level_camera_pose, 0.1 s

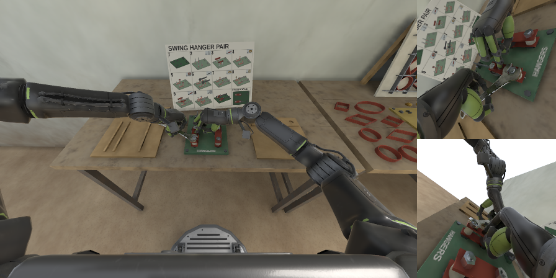R -45 420 393, -62 79 2, -79 -62 1, 0, tips 21 44 80, 17 51 125, 6 44 75, -10 40 66, -22 38 60. L -130 434 404, -9 99 6, -58 0 -82, 5, tips 19 -31 108, 19 -58 108, 7 -45 63, -10 -43 56, -22 -42 51. Base. Head 0 50. Camera 463, 0 76 64, 100 0 0
R489605348438579502421438501000t500500500i500500500m500500500r500500500l500500500 L467608351491599506442500418005t500500500i500500500m500500500r500500500l500500500 B500500500 E500500

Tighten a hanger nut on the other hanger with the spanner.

R488607348439580502420439501000i499501500 L468608351491599506442500418001t501482489i502516490
